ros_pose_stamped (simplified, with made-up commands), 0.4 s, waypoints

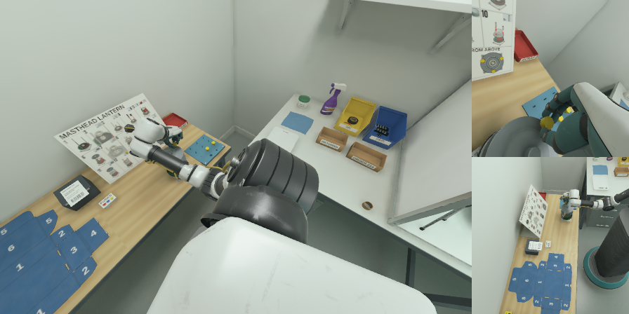R 479 -428 973, 0 1 -100, 21 -98 -1, 13, tips 14 32 124, 23 61 125, 6 60 124, -10 42 56, -22 42 51. Base. Head -69 54. Camera 17 -72 1553, 22 -55 -81, -93 -37 0
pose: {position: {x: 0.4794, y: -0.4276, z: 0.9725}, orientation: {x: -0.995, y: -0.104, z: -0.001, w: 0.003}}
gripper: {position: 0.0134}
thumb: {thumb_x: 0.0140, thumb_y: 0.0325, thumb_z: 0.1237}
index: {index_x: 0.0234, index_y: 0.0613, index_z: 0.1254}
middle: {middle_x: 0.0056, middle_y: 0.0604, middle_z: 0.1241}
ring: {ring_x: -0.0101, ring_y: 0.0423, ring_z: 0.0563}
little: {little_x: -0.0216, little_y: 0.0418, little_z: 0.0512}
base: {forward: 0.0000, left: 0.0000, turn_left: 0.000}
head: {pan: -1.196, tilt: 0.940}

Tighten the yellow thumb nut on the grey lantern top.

pose: {position: {x: 0.4806, y: -0.4287, z: 0.9742}, orientation: {x: -0.984, y: 0.177, z: 0.002, w: -0.003}}
gripper: {position: 0.0000}
thumb: {thumb_x: 0.0210, thumb_y: 0.0604, thumb_z: 0.1125}
index: {index_x: 0.0210, index_y: 0.0447, index_z: 0.1188}
middle: {middle_x: 0.0056, middle_y: 0.0493, middle_z: 0.1191}
ring: {ring_x: -0.0101, ring_y: 0.0428, ring_z: 0.0558}
little: {little_x: -0.0209, little_y: 0.0411, little_z: 0.0512}
base: {forward: 0.0003, left: -0.0007, turn_left: 0.000}
head: {pan: -1.181, tilt: 0.931}
